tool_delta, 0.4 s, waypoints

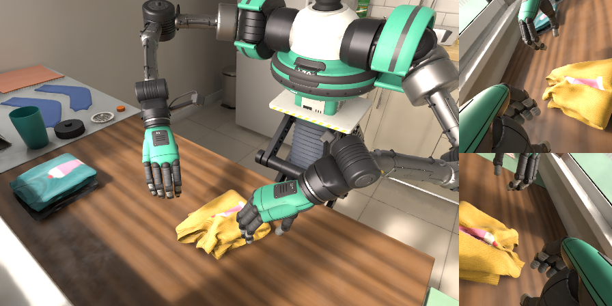R -131 460 524, 2 100 -8, 27 -8 -96, 40, tips 15 21 124, 21 75 126, 4 77 125, -12 75 122, -27 78 109. L 72 453 389, -8 100 2, 99 8 -12, 39, tips 15 -21 124, 21 -75 125, 4 -76 125, -13 -76 122, -28 -79 109. Base. Camera 563, 0 58 82, 100 0 0

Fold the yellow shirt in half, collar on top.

R503514517494502478497t500500500i500498500m500499501r500498500l500498500 L506446515506503525499t500502500i500501501m500501500r500500500l500502500 B500500500
